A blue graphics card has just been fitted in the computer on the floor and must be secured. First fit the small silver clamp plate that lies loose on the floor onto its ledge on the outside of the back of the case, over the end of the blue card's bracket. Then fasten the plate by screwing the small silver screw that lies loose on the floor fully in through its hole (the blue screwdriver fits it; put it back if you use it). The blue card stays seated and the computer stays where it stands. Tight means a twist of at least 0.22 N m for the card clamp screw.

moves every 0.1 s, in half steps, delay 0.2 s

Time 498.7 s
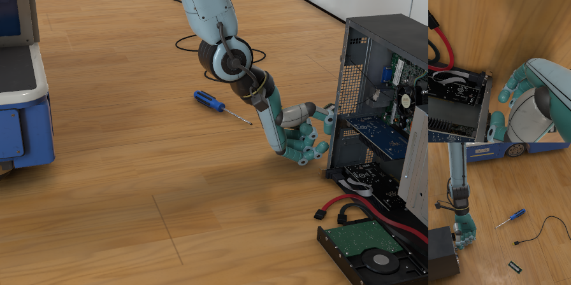C529 R558630494598518508481597515008t521537628i521574630m507551588r488548578l475546571e460491485

R501482498
R502480497
R502480497
R498484499
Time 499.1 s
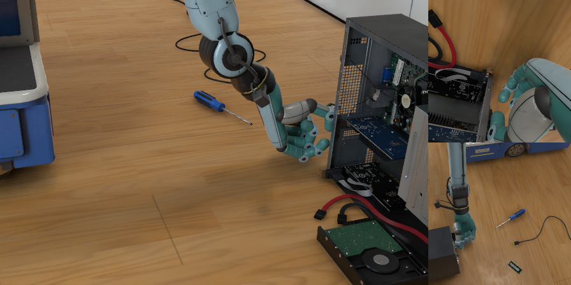C529 R559627494598518508481597515008t520537628i521574630m507551588r488548578l475546571e461488485

R496488500
R493498503
R491508504
R491518506
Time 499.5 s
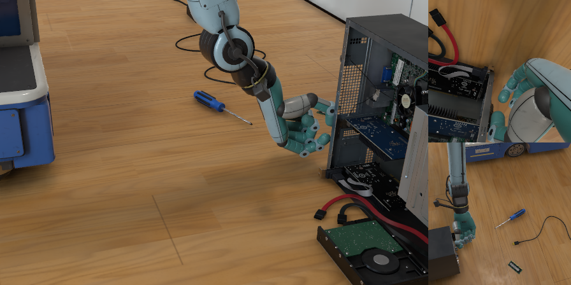C529 R558625493598518508481597515008t521537628i521574630m507551588r488548578l475546571e462486485

R495524504
R501526503
R506522501
R507514500
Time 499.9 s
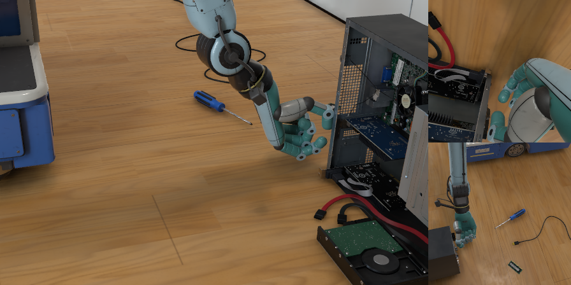C529 R557628494598518508481597515008t521537628i521574630m507551588r488548578l475546571e460489485

R508502498
R507492497
R502486497
R502484497
